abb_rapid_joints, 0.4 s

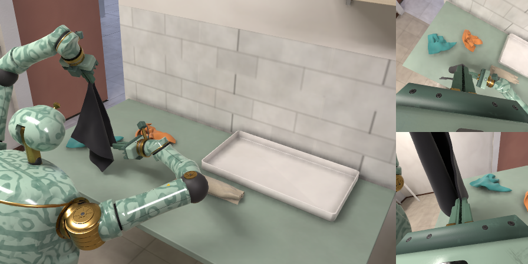R joints 124 38 -104 104 -15 36 89, 545 34 147, -9 97 -24, 100 9 -1, 3. L joints 170 17 -88 79 -130 145 19, 506 95 416, 55 16 -82, 27 -96 -1, 3. Torso joints 111. Base. Camera -374 -944 972, 72 48 -50, 56 -83 2
T_ROB_R: MoveAbsJ [124.0,37.8,-103.7,103.5,-14.8,36.2,88.6], vmax, fine, tool0;
T_ROB_R: g_MoveTo 2.7;
T_ROB_L: MoveAbsJ [169.6,16.6,-87.7,78.7,-130.4,144.8,18.9], vmax, fine, tool0;
T_ROB_L: g_MoveTo 2.6;
Set_torso [110.6];
Set_base [0.0,0.0,0.0];

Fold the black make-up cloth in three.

T_ROB_R: MoveAbsJ [131.9,39.7,-108.8,103.1,-18.5,41.9,92.6], vmax, fine, tool0;
T_ROB_R: g_MoveTo 3.0;
T_ROB_L: MoveAbsJ [165.5,21.8,-82.1,83.5,-127.5,138.7,14.3], vmax, fine, tool0;
T_ROB_L: g_MoveTo 3.3;
